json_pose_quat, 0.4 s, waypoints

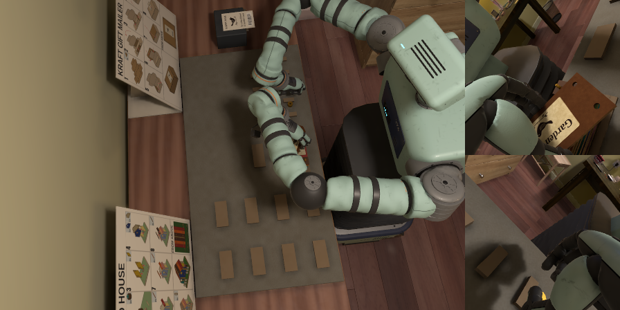R 350 -227 44, 6 0 -100, -100 0 -6, 14, tips 14 21 90, 14 58 92, 6 37 62. L 381 -28 96, -2 1 -100, 89 -46 -2, 56, tips 13 -5 104, 17 -73 105, 3 -74 105. Base. Camera 561 431 1248, 1 -36 -93, -99 11 -5
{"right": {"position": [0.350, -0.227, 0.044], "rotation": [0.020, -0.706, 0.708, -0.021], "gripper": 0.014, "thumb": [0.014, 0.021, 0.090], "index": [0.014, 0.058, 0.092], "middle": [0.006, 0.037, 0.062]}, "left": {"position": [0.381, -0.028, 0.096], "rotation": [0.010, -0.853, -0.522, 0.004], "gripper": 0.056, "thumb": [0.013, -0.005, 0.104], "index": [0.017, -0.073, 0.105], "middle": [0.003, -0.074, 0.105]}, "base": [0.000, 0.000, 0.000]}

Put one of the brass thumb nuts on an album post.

{"right": {"position": [0.351, -0.202, 0.034], "rotation": [0.021, -0.706, 0.708, -0.022], "middle": [0.006, 0.036, 0.062]}, "left": {"position": [0.367, -0.027, 0.096], "rotation": [0.009, -0.725, -0.688, 0.006], "gripper": 0.041, "thumb": [0.013, -0.014, 0.104], "index": [0.018, -0.068, 0.105], "middle": [0.003, -0.071, 0.105]}}
